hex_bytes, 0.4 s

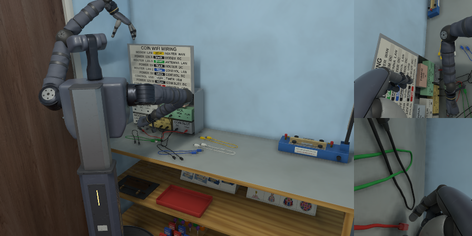R -263 807 1970, -1 71 71, -100 0 -1, 13, tips 15 27 125, 15 67 126, 6 43 73, -10 40 66, -21 39 59. L -313 149 1768, -17 97 15, -98 -15 -15, 96, tips 15 12 123, 21 -106 124, 4 -106 125, -13 -107 122, -28 -104 102. Base. Camera 1599, -1 35 94, 100 3 0

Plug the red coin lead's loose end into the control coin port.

6BB804663800800800DD9800800800800800800800800800800800800800800800800800800800800800000800800800800800800800800800800800800800800800800800800
